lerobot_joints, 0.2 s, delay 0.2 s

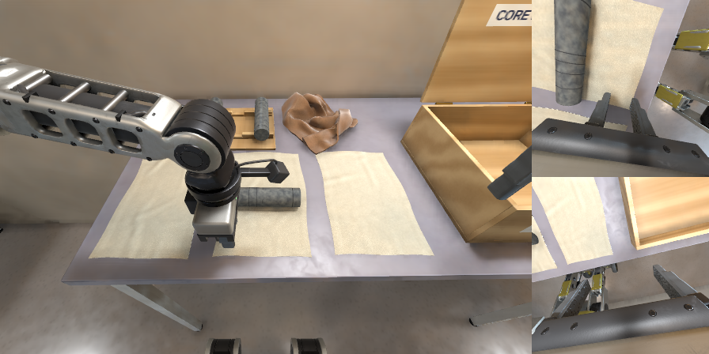R joints 153 86 -125 130 -69 109 -134, 277 -337 199, 0 0 -100, 0 -100 0, 110. L joints 95 29 -101 127 88 -80 6, 305 64 43, 0 -2 -100, -100 1 0, 35. Torso joints 378. Base. Head 0 49. Camera 118 0 399, 66 0 -75, 0 -100 0
{"right_j1.pos": 152.6, "right_j2.pos": 86.4, "right_j3.pos": -124.7, "right_j4.pos": 130.0, "right_j5.pos": -68.8, "right_j6.pos": 108.8, "right_j7.pos": -134.0, "right_grip.pos": 100, "left_j1.pos": 94.7, "left_j2.pos": 29.4, "left_j3.pos": -101.2, "left_j4.pos": 126.5, "left_j5.pos": 87.8, "left_j6.pos": -79.5, "left_j7.pos": 6.5, "left_grip.pos": 32, "t1.pos": 378.3, "forward.pos": 0.0, "left.pos": 0.0, "turn_left.pos": 0.0, "pan.pos": -0.1, "tilt.pos": 48.7}

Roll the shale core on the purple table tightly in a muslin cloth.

{"right_j1.pos": 152.6, "right_j2.pos": 86.4, "right_j3.pos": -124.7, "right_j4.pos": 130.0, "right_j5.pos": -68.8, "right_j6.pos": 108.8, "right_j7.pos": -134.0, "right_grip.pos": 100, "left_j1.pos": 94.4, "left_j2.pos": 28.8, "left_j3.pos": -102.1, "left_j4.pos": 127.3, "left_j5.pos": 86.8, "left_j6.pos": -79.9, "left_j7.pos": 7.4, "left_grip.pos": 32, "t1.pos": 378.3, "forward.pos": 0.0, "left.pos": 0.0, "turn_left.pos": 0.0, "pan.pos": -0.1, "tilt.pos": 48.7}
